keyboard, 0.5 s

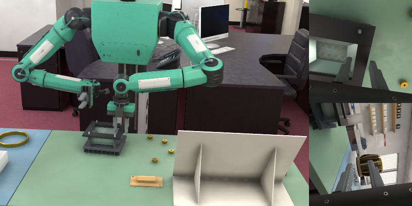R -320 680 1759, -13 0 -99, 0 -100 0, 30. L -115 716 1548, -1 100 1, 99 1 -14, 36. Base. Camera 805, 1 35 93, 100 -4 0

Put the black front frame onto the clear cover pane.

L> d1 r16
